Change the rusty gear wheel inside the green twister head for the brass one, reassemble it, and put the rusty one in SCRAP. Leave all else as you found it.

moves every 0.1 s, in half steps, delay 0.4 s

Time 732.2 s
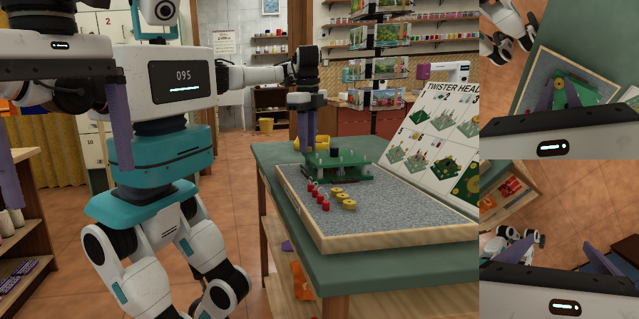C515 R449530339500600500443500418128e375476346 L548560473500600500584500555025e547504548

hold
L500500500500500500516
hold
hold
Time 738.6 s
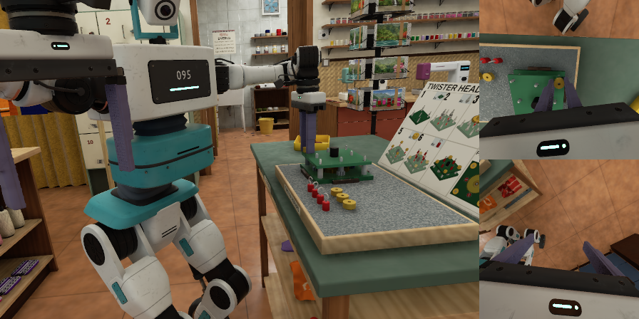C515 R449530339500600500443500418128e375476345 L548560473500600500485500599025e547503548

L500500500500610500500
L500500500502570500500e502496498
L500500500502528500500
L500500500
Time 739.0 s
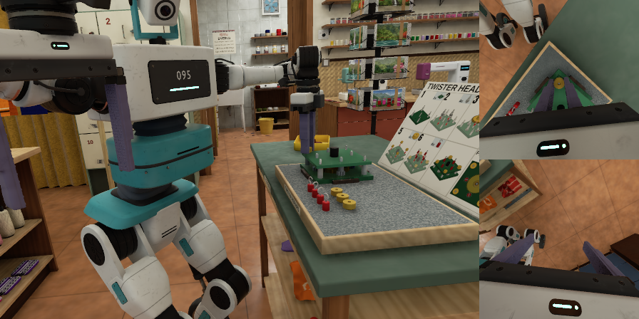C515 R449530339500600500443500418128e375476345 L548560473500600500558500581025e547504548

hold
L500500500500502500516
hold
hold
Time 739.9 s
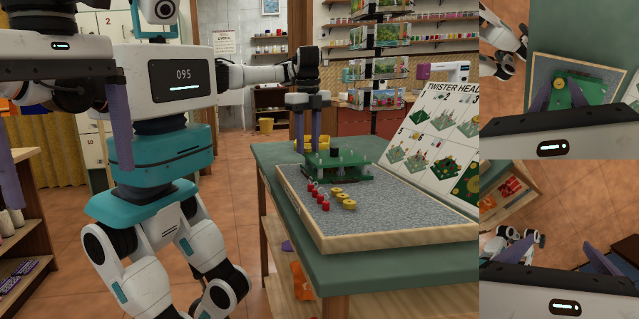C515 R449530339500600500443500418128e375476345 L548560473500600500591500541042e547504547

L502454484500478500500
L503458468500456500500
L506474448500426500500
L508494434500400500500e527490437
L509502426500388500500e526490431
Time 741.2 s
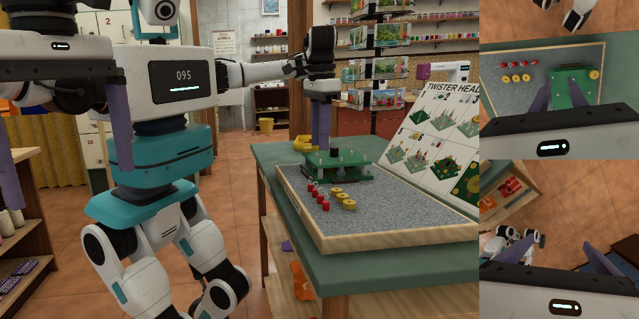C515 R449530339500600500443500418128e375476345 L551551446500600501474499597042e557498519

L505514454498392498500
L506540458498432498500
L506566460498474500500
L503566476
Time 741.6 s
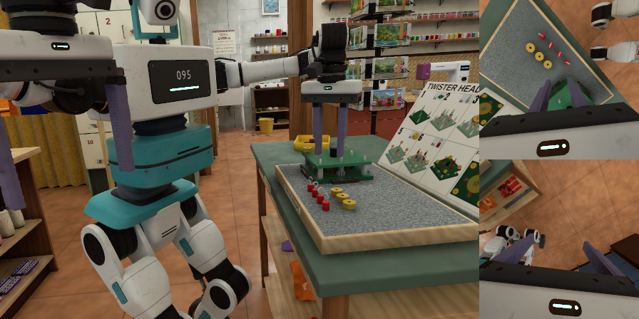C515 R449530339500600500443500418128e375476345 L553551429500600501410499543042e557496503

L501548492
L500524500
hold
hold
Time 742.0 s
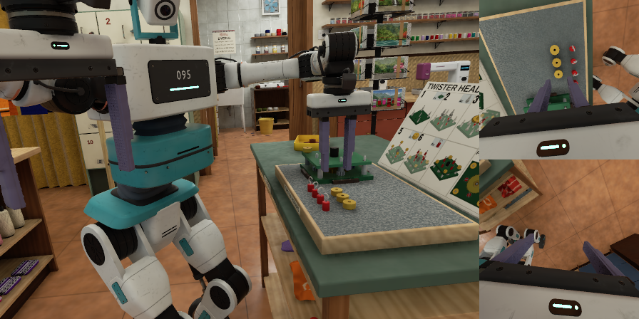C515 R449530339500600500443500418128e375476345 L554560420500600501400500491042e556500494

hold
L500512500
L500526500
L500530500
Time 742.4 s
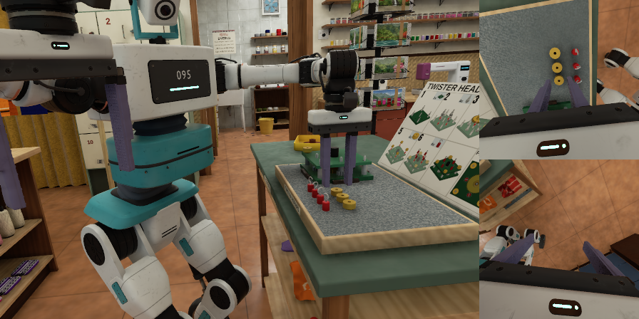C515 R449530339500600500443500418128e375476345 L554566419500600500400500491042e556503494

L500524500
L500514500
hold
hold
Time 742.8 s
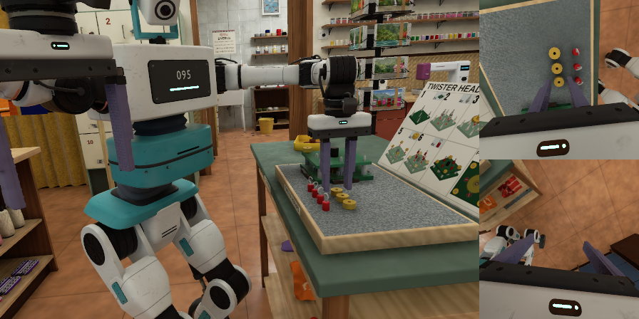C515 R449530339500600500443500418128e375476345 L554570419500600500400500491042e556504494

L500500500500500500460
L500500500500500500460
L500500500500500500460
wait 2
L500500500500500500474
hold
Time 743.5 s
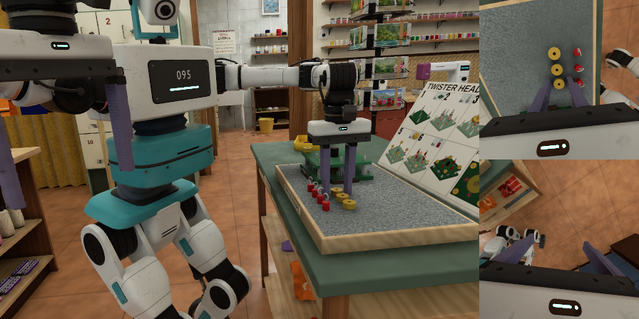C515 R449530339500600500443500418128e375476345 L554572419500600500400500491042e556506494

hold
L500482500
L500460500
L502428502
L507410507500496500500
L516424516500474500500
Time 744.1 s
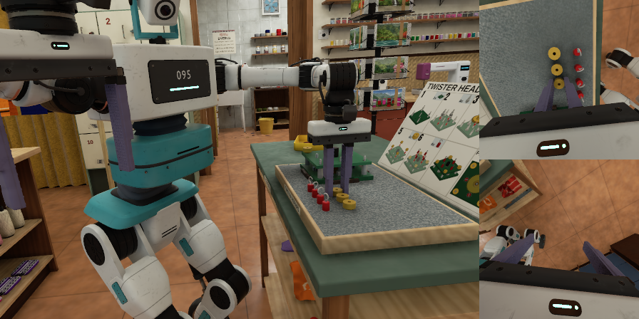C515 R449530339500600500443500418128e375476345 L554572419500600500400500491026e556506494

L523450524502446500500
L525472526502418500500
L525486526500396500500
L530494531500388500500e502488527
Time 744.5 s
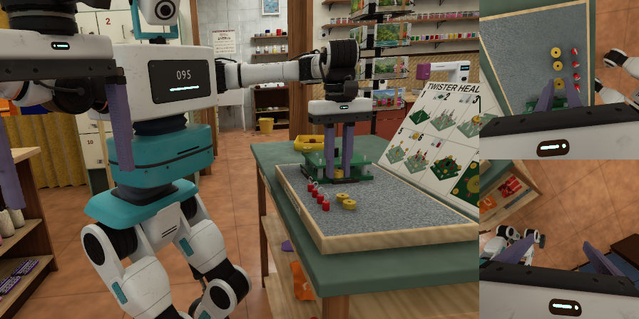C515 R449530339500600500443500418128e375476345 L555558419500600499400500490026e556499494

L534496533500388500500
L535498535500386500500
L535500535500386500500
L535500535502386498500
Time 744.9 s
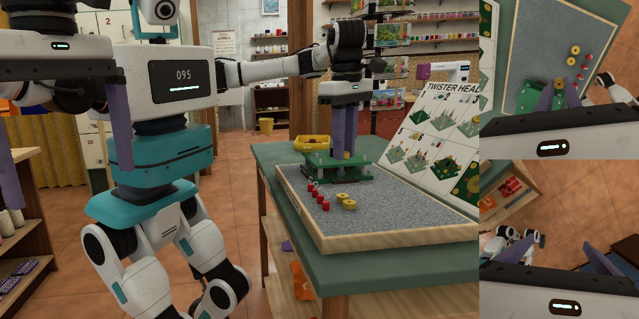C515 R449530339500600500443500418128e375476345 L560551425500600500422500437026e557496499

L535500537502386498500
L537500538500388500500
L537500538500388500500
L534500533502386500500
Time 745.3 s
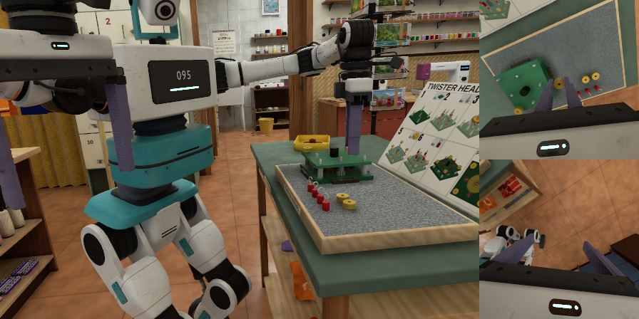C515 R449530339500600500443500418128e375477345 L567551431500600500487499401026e557495506

L528502530502392500500
L521512521500430498500e497496520
L512520514500470498500e498500516
L505514505500492500500
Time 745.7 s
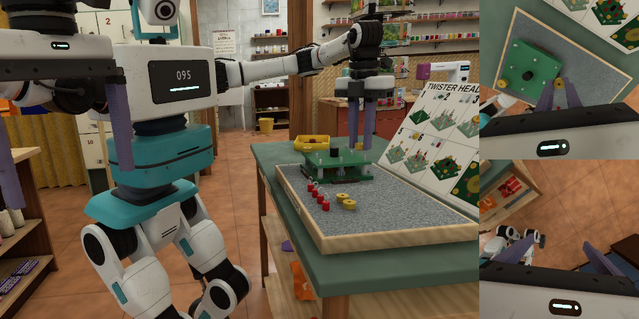C515 R449530339500600500443500418128e375476345 L575551441500600500574500433026e557495513

hold
hold
hold
L498508500500480500500
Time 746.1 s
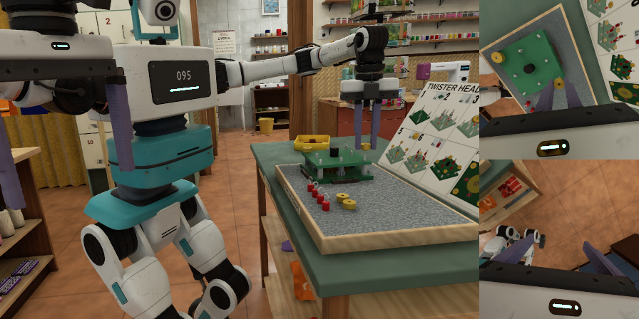C515 R449530339500600500443500418128e375477345 L580553445500600500598500481026e557495516

L498514500500462500500
L500518500500468500500
L500518500500484500500
L500516500
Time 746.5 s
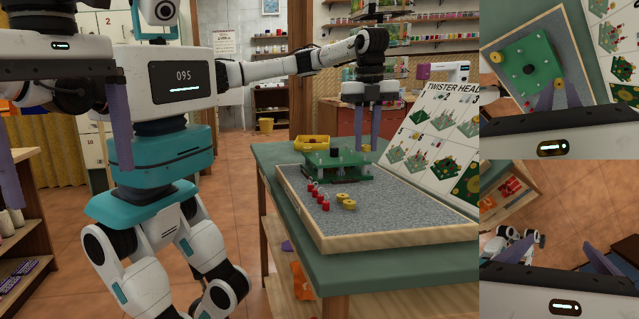C515 R449530339500600500443500418128e375477345 L581554446500600500598500481026e557495516

L500516500
hold
L500502498498500500500
hold
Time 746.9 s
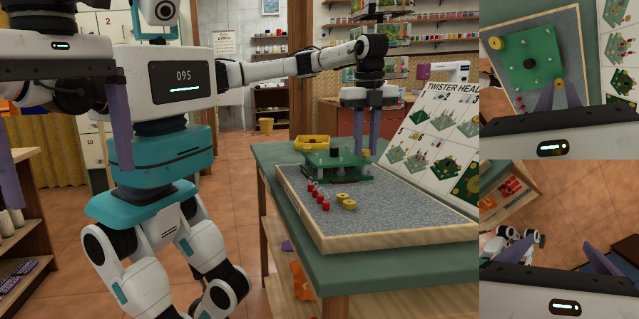C515 R449530339500600500443500418128e375477345 L580557446500600501600500502026e557496516

hold
L500502498500550500500
L500502498500600500500
L500502498500618500500
L500502498500618500500
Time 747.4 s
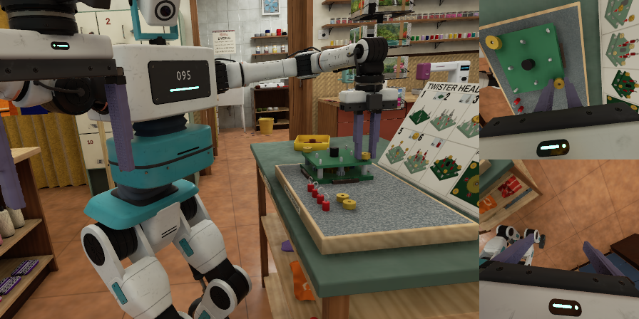C515 R449530339500600500443500418128e375477345 L580559446500600500600500503026e557497517

L500502498500620502500
L500502498500620502500
L500502498500620500500e500500500
L498502498500620500500
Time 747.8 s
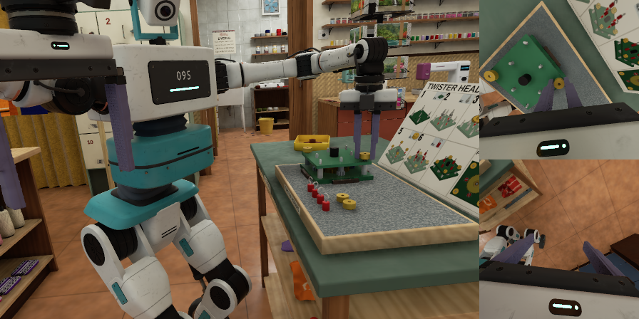C515 R449530339500600500443500418128e375477345 L580559446500600500590500457026e557498517

L498502500500620500500
L498502500500620500500
L500502500500620502500
L500502500500620502500e500496498
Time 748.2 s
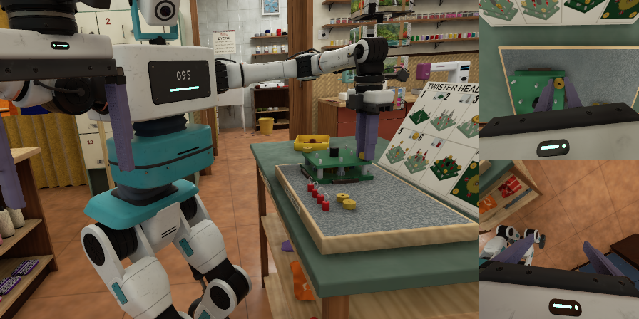C515 R449530339500600500443500418128e375476345 L580559446500600500511500401026e557499517

L500502500500620500500
L500502500500620500500
L500502500500618500500
L500502500500618500500
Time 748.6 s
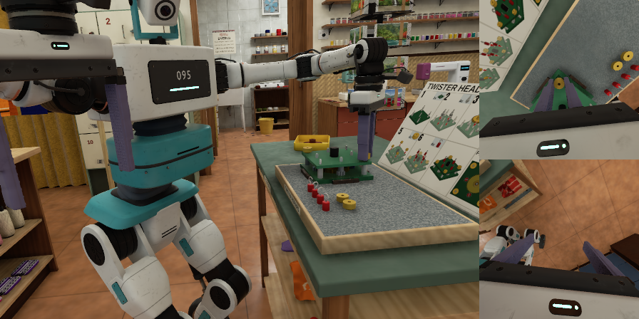C515 R449530339500600500443500418128e375476345 L580559446500600500429500429026e557499517

L500502500500620500500
L500502500500620500500
L500502500500618500500
L500502500500618500500e500494498
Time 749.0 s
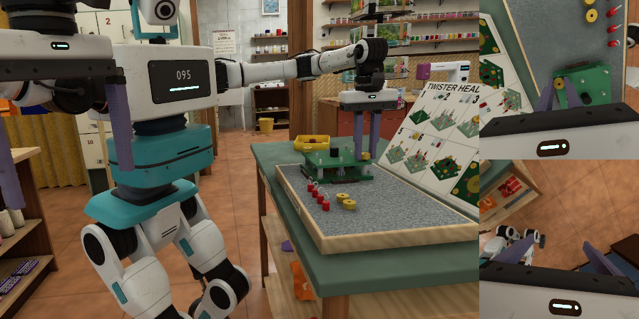C515 R449530339500600500443500418128e375476345 L580559446500600500401500512026e557499517

L500502500500618500500
L500502500500618500500
L500502500500620500500
L500502498500620500500
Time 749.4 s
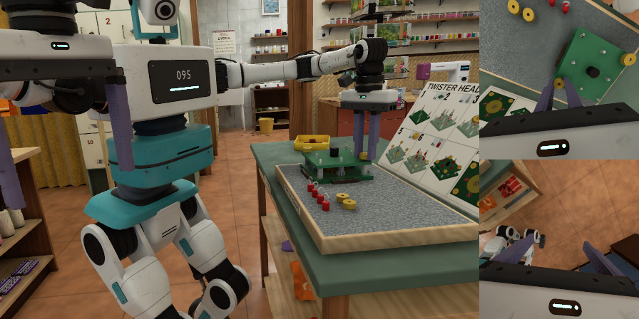C515 R449530339500600500443500418128e375476345 L580559446500600500439500579026e557500517

L500502498500618500500
L500502498500610500500
L500502498500570500500
hold
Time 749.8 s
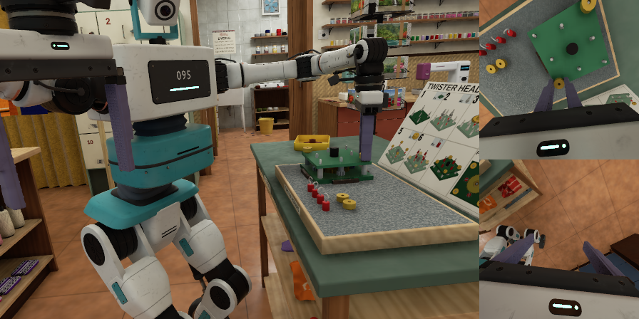C515 R449530339500600500443500418128e375476345 L580559446500600500534500594026e557499517

L500502498500504500500
hold
hold
L500502498500498500516
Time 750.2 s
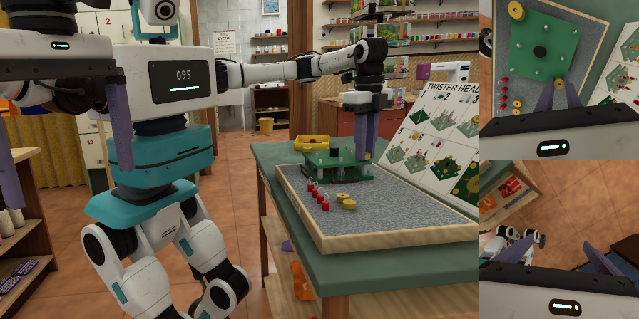C515 R449530339500600500443500418128e375476345 L580559446500600500587500549026e557500517

hold
hold
L500502498500500500500
hold
hold
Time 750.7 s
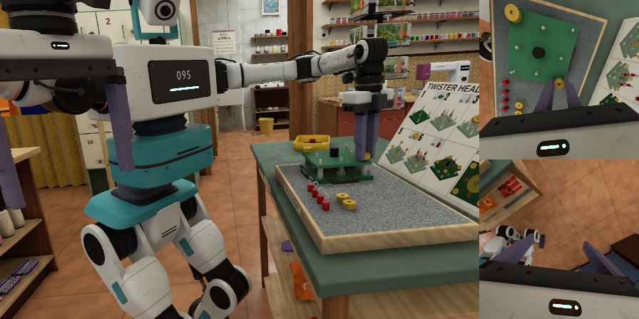C515 R449530339500600500443500418128e375476345 L580559446500600500589500545026e557500517

L500500500500490500500
L500500500500450500500
L500500500500406500500e500496500
L500500500500386500500
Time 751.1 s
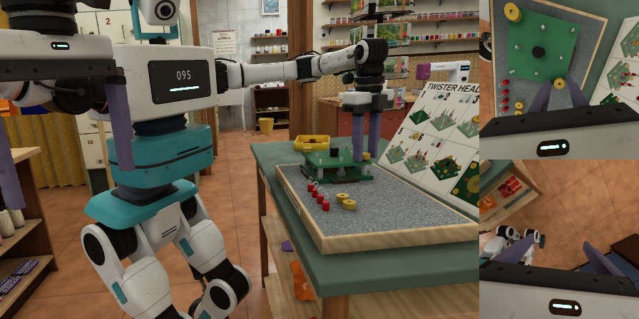C515 R449530339500600500443500418128e375476345 L580559445500600500590500545042e557500516

L500500500500382500500
L500500500500380500500
L500498500500380500500
L500500500500382500500e500494500
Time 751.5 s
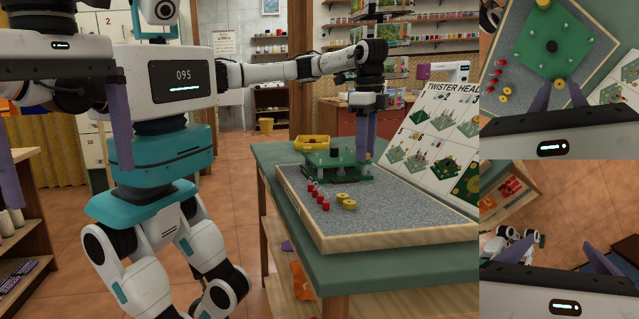C515 R449530339500600500443500418128e375476345 L580559445500600500559500581042e557500516

L500500500500382500500
L500500500500382500500
L500500502500382500500
L500500500500380500500
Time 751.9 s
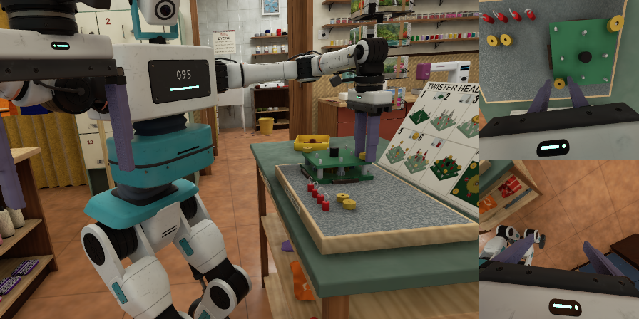C515 R449530339500600500443500418128e375476345 L580559446500600500473500596042e557500516

L500500500500380500500
L500500500500382500500e500494500
L500500500500382500500
L500498500500382498500
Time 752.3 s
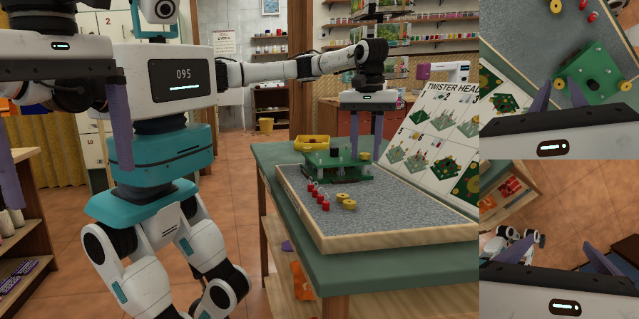C515 R449530339500600500443500418128e375476345 L580559446500600500408500539042e557499516

L500500500500382500500
L500500500500380500500
L500500500500380500500e500496500
L500500500500382500500
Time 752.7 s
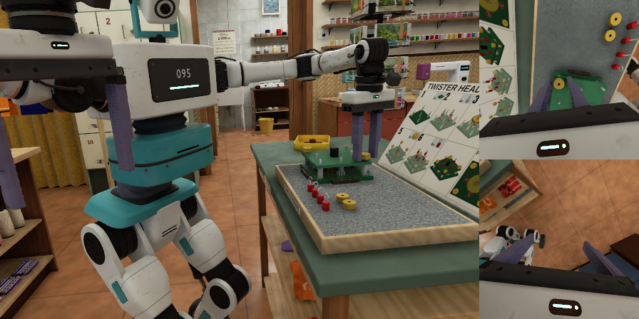C515 R449530339500600500443500418128e375476345 L580559446500600500412500452042e557499517

L500500500500382500500
L500500500500382500500
L500498500500390500460e500494498
L500500500500430500460
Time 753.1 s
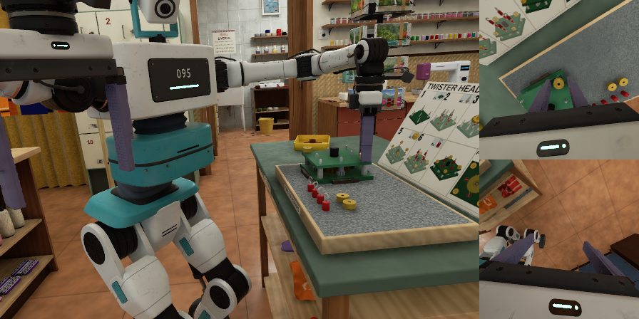C515 R449530339500600500443500418128e375476345 L580559445500600500483500401042e557499517

L500500500500476500460
hold
L500500500
L500500500500500500474
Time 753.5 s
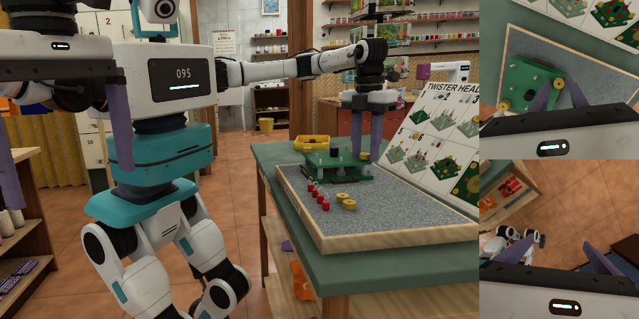C515 R449530339500600500443500418128e375476345 L580559446500600500561500421042e557498517

L500500500500508500500
L500500500500550500500
L500500500500594500500
L500500500500614500500
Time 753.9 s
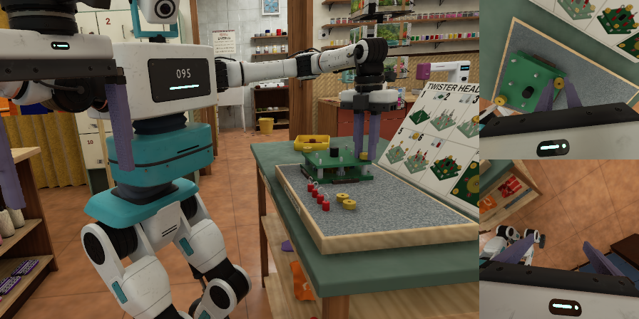C515 R449530339500600500443500418128e375476345 L580559446500600500564500423025e557498517

L500500500500618500500
L500500498500620500500
L500500498500620500500
L500500498500618500500
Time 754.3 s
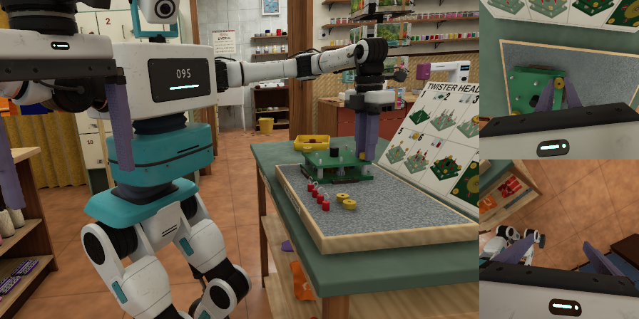C515 R449530339500600500443500418128e375476345 L580559446500600500522500402025e557498517

L500500498500618500500e500496498
L500500498500620500500
L500500498500620500500
L500500498500618500500
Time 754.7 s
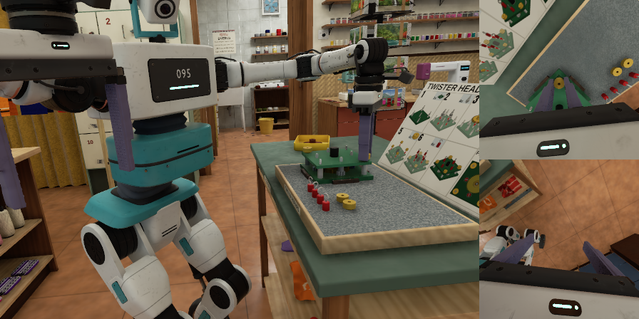C515 R449530339500600500443500418128e375476345 L580559446500600500437500422025e557499517

L500500498500618500500
L500500498500620500500
L500500498500620500500
L500500498500618502500
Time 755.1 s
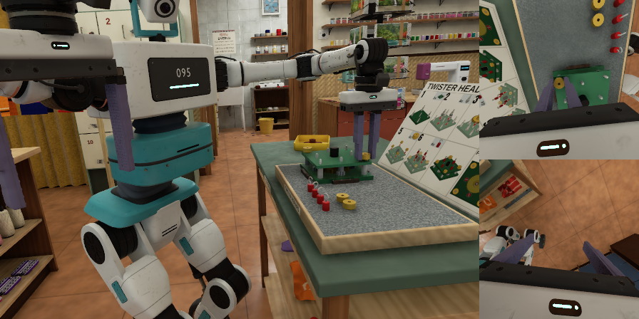C515 R449530339500600500443500418128e375476345 L580559446500600500400500501025e557499517

L500500498500618502500
L500500498500618500500
L500500498500620500500e498494500
L500500498500620500500
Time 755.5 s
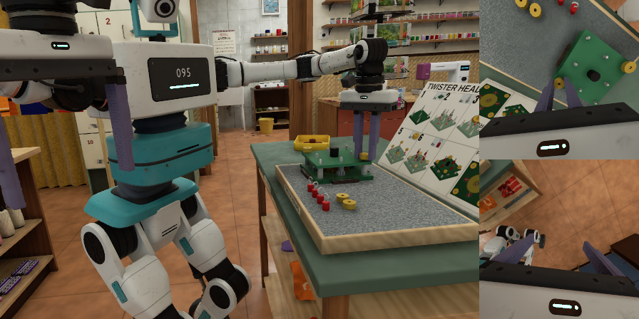C515 R449530339500600500443500418128e375476345 L580559446500600500438500579025e557500517

L500500500500618500500
L500500500500618500500
L500500500500610500500
L500500500500570500500
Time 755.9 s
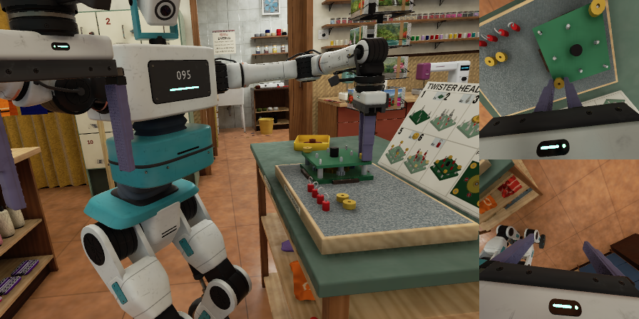C515 R449530339500600500443500418128e375477345 L580559446500600500523500597025e557499517

hold
L500500500500504500500
hold
hold
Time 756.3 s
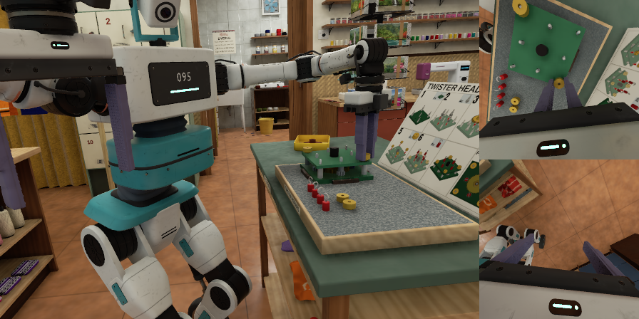C515 R449530339500600500443500418128e375477345 L580559446500600500587500549025e557500517

L500500500500500500517
hold
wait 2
L500500500500492500500
L500500500500450500500
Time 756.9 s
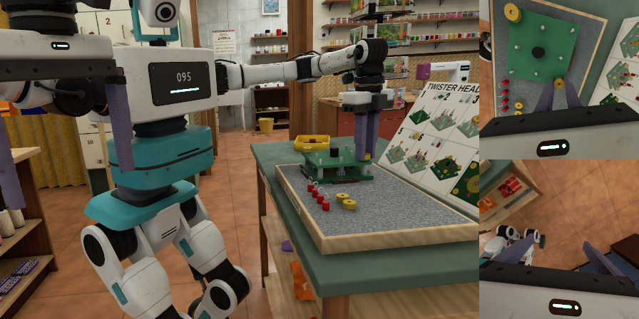C515 R449530339500600500443500418128e375477345 L580559446500600500590500545025e557500517

L500500500500404500500
L500500500500384500500
L500500500500382500500
L500500500500382500500
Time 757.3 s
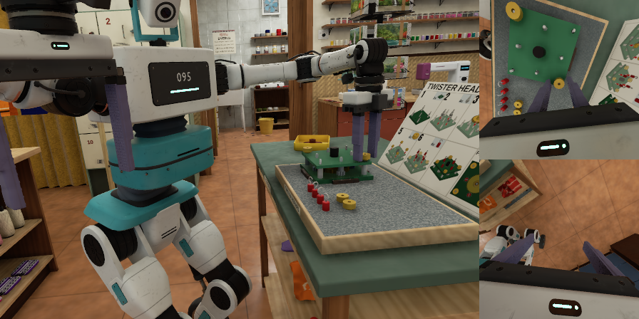C515 R449530339500600500443500418128e375477345 L580559446500600500586500551042e557500517

L500500500500382500500
L500500500500382500500e500496500
L500500500500380500500
L500500500498380500500
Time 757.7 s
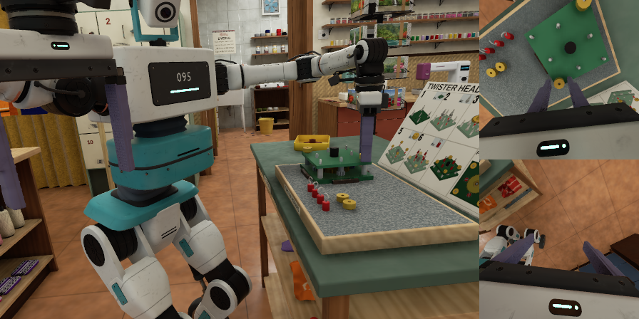C515 R449530339500600500443500418128e375477345 L580559446500600500518500598042e557501517

L500500500498382500500
L500500500500382500500e500496498
L500500500500382500500
L500500498500382500500
